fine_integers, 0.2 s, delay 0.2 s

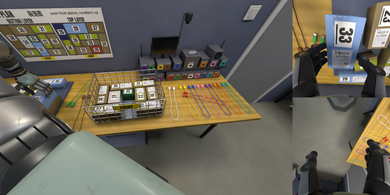R 439 -305 395, 0 0 -100, 48 88 0, 126, tips 0 -75 145, 23 74 147, 0 74 147, -23 74 147. L 203 839 138, 0 0 -100, -55 84 0, 77, tips 0 50 145, 23 -45 147, 0 -45 147, -23 -45 147. Base. Head 29 49. Camera 121 39 615, 58 32 -75, 48 -88 0
43857,-30453,39472,-7773,-30396,-20,12610,0,-7533,14508,2303,7366,14673,0,7366,14673,-2303,7366,14673,20329,83887,13804,-8986,30064,9,7711,0,5007,14496,2303,-4468,14657,0,-4474,14661,-2303,-4537,14665,0,0,0,5000,8492

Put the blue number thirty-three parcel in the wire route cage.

43844,-30421,39486,-7772,-30391,-39,12610,0,-7528,14510,2303,7360,14675,0,7360,14675,-2303,7360,14675,20390,83705,15741,-8983,30063,11,5814,0,3237,14311,2303,-3414,14563,0,-3420,14567,-2303,-3530,14571,-1,5,4,4993,8493
